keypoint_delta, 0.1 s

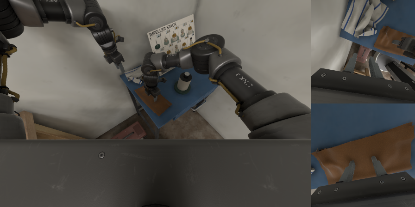R -22 627 387, 0 100 0, 65 0 -76, 50. L -212 459 483, 7 100 5, 71 -1 -70, 36. Base. Head 0 62. Camera 1441, 0 88 47, 100 0 0

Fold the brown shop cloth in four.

R500502500500500500500500501 L500500500 B500500500
